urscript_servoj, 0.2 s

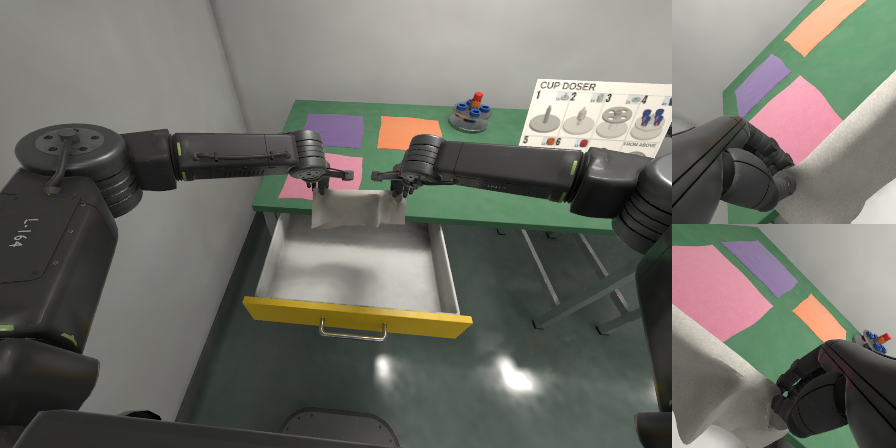R joints 93 31 -107 93 -125 60 -105, 609 -100 991, 0 0 -100, 100 1 0, 0, tips 15 42 100, 19 52 106, 3 48 104, -11 43 102, -23 45 92. L joints 92 29 -105 91 54 -63 76, 609 82 989, -1 0 -100, -100 0 1, 0, tips 11 -40 102, 19 -49 106, 3 -55 104, -11 -48 103, -23 -50 92. Torso joints 776. Base. Head 5 50. Camera 132 7 1442, 64 6 -77, 9 -100 0
servoj([1.6309, 0.5431, -1.8629, 1.6204, -2.1769, 1.0549, -1.8284]) # right
rq_move(255) # right
set_thumb([0.015, 0.042, 0.100]) # right
set_index([0.019, 0.052, 0.106]) # right
set_middle([0.003, 0.048, 0.104]) # right
set_ring([-0.011, 0.043, 0.102]) # right
set_little([-0.023, 0.045, 0.092]) # right
servoj([1.5990, 0.4983, -1.8260, 1.5954, 0.9496, -1.0932, 1.3243]) # left
rq_move(255) # left
set_thumb([0.011, -0.040, 0.102]) # left
set_index([0.019, -0.049, 0.106]) # left
set_middle([0.003, -0.055, 0.104]) # left
set_ring([-0.011, -0.048, 0.103]) # left
set_little([-0.023, -0.050, 0.092]) # left
set_torso([0.776])
set_base([0.000, 0.000, 0.0000])
set_head([0.0877, 0.8731])

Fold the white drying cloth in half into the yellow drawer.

servoj([1.6270, 0.5752, -1.8725, 1.7074, -2.2198, 1.0805, -1.7684]) # right
set_thumb([0.018, 0.068, 0.082]) # right
set_index([0.016, 0.026, 0.094]) # right
set_middle([0.004, 0.039, 0.099]) # right
servoj([1.5919, 0.5265, -1.8324, 1.6773, 0.9106, -1.1197, 1.3805]) # left
set_thumb([0.015, -0.055, 0.095]) # left
set_index([0.016, -0.035, 0.101]) # left
set_middle([0.003, -0.055, 0.103]) # left
set_ring([-0.011, -0.047, 0.103]) # left
set_base([0.000, 0.000, -0.0001])
